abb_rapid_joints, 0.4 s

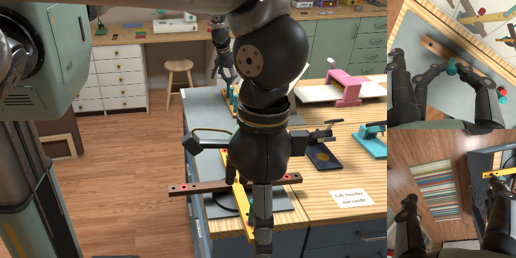R joints 146 53 -143 109 -76 26 44, 484 -380 1204, 0 -1 -100, 0 100 -1, 126, tips 0 -75 145, 23 74 147, 0 74 147, -23 74 147. L joints 96 65 -122 71 -55 0 -135, 569 607 972, 20 16 -97, 60 -80 -1, 8, tips 0 14 144, 23 -87 141, 0 -11 146, -23 -87 141. Torso joints 869. Base. Camera 401 -687 1544, 0 84 -54, 100 -1 -2
T_ROB_R: MoveAbsJ [145.6,52.7,-143.3,108.9,-76.0,26.3,44.3], vmax, fine, tool0;
T_ROB_R: g_MoveTo 126.1;
T_ROB_R: Set_thumb [0.0,-75.3,145.1];
T_ROB_R: Set_index [23.0,73.7,146.7];
T_ROB_R: Set_middle [0.0,73.7,146.7];
T_ROB_R: Set_ring [-23.0,73.6,146.7];
T_ROB_L: MoveAbsJ [95.9,64.7,-122.2,70.8,-54.8,0.3,-134.7], vmax, fine, tool0;
T_ROB_L: g_MoveTo 7.8;
T_ROB_L: Set_thumb [0.0,14.3,144.0];
T_ROB_L: Set_index [23.0,-87.4,141.0];
T_ROB_L: Set_middle [0.0,-11.2,146.1];
T_ROB_L: Set_ring [-23.0,-87.4,140.8];
Set_torso [868.8];
Set_base [0.0,0.0,0.0];

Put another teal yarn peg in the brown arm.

T_ROB_R: MoveAbsJ [145.6,52.7,-143.3,108.8,-76.0,26.3,44.2], vmax, fine, tool0;
T_ROB_R: Set_index [23.0,73.6,146.8];
T_ROB_L: MoveAbsJ [105.9,67.2,-119.0,77.3,-67.0,-1.6,-134.7], vmax, fine, tool0;
T_ROB_L: g_MoveTo 0.0;
T_ROB_L: Set_thumb [0.0,-3.7,135.0];
T_ROB_L: Set_index [23.0,-84.0,142.7];
T_ROB_L: Set_middle [0.0,17.8,129.1];
T_ROB_L: Set_ring [-23.0,-81.8,143.4];
Set_base [0.1,0.0,0.0];
